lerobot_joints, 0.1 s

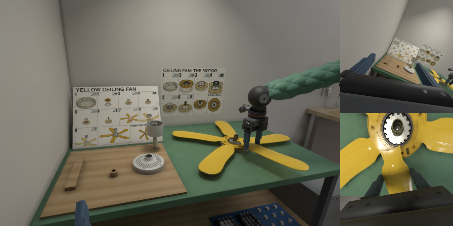R joints 74 84 -100 124 74 -69 -125, 522 -484 67, -1 0 -100, -22 -98 0, 72. L joints -23 -3 21 144 -109 47 -40, 508 285 213, 91 -41 8, -42 -89 20, 110. Torso joints 758. Base. Camera 277 292 416, 66 -69 -29, -72 -69 3
{"right_j1.pos": 74.1, "right_j2.pos": 84.5, "right_j3.pos": -100.2, "right_j4.pos": 123.6, "right_j5.pos": 73.9, "right_j6.pos": -69.4, "right_j7.pos": -125.2, "right_grip.pos": 65, "left_j1.pos": -23.0, "left_j2.pos": -3.3, "left_j3.pos": 21.0, "left_j4.pos": 143.5, "left_j5.pos": -109.1, "left_j6.pos": 47.4, "left_j7.pos": -40.4, "left_grip.pos": 100, "t1.pos": 757.7, "forward.pos": 0.0, "left.pos": 0.0, "turn_left.pos": 0.0}

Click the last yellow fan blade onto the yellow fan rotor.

{"right_j1.pos": 72.6, "right_j2.pos": 86.1, "right_j3.pos": -100.8, "right_j4.pos": 123.0, "right_j5.pos": 73.1, "right_j6.pos": -67.3, "right_j7.pos": -126.9, "right_grip.pos": 52, "left_j1.pos": -23.0, "left_j2.pos": -3.3, "left_j3.pos": 21.0, "left_j4.pos": 143.5, "left_j5.pos": -109.1, "left_j6.pos": 47.4, "left_j7.pos": -40.4, "left_grip.pos": 100, "t1.pos": 757.7, "forward.pos": 0.1, "left.pos": 0.1, "turn_left.pos": 0.0}
